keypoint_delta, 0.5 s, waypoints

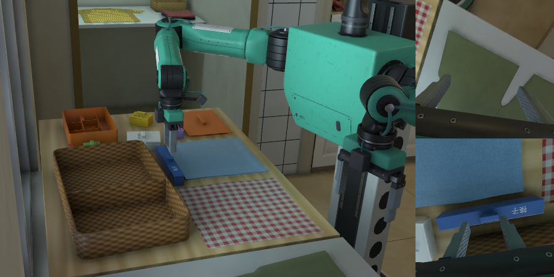R -86 648 1443, -1 100 0, 32 0 -95, 50. L 323 502 886, 0 100 0, 56 0 -83, 110. Base. Camera 1490, 2 40 92, 100 -4 0

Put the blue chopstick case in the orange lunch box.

R498535492499499500501499501 L500500500 B500500500
